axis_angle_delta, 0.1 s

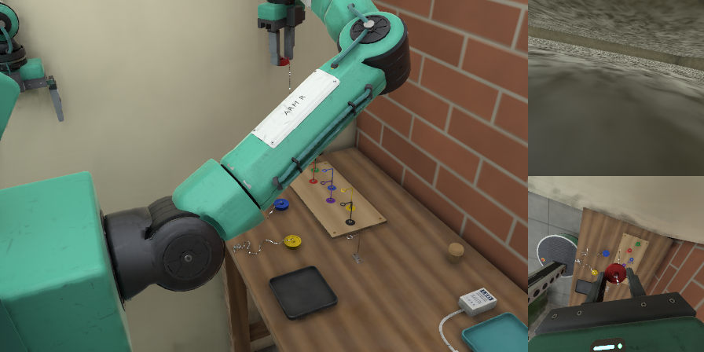R 509 -601 364, -1 1 -100, 48 -88 -1, 38. L 576 -48 293, 0 0 -100, 0 -100 0, 110. Camera -412 -194 709, 78 -30 -55, -38 -93 -3

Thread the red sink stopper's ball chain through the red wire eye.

right position: 0.1 -2.9 0.0; rotation: -0.13 -0.18 0.98 1.3; gripper: 3.2
left position: 0.0 0.0 0.0; rotation: -0.73 -0.68 0.03 0.1
